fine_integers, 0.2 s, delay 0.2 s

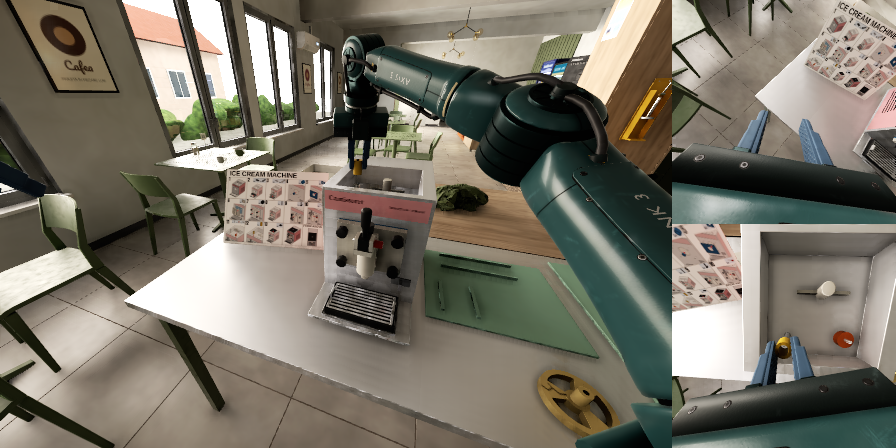R 639 -182 387, 25 -7 -97, -27 -96 1, 20. L 512 380 413, 64 0 -77, 0 -100 0, 45. Base. Camera 118 -18 532, 85 -18 -50, -20 -98 0
63888,-18213,38736,30475,-4118,3985,1969,51222,38004,41335,29526,-40,10727,4467,0,0,0

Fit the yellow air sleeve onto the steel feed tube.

63852,-18412,38137,30501,-4165,3912,24,51231,37998,41328,29534,-8,10757,4467,5,-14,-2
